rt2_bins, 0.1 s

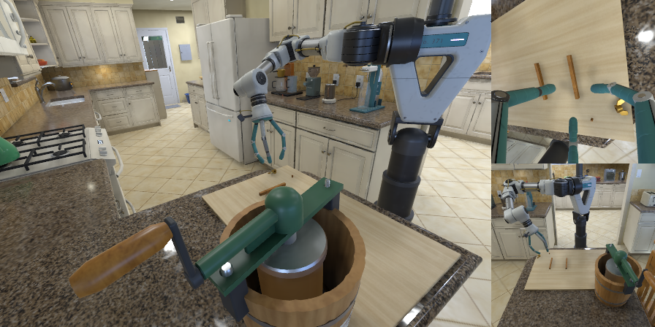R 184 -458 120, 27 30 -91, -92 -20 -34, 68, tips 0 -40 200, 35 20 199, -35 20 199. Base. Camera 950 -191 497, -81 -39 -43, -41 91 -6

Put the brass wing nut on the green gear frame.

0 115 123 121 135 132 125 156 128 128 128 128 128 128 128 128 128 128 128 128
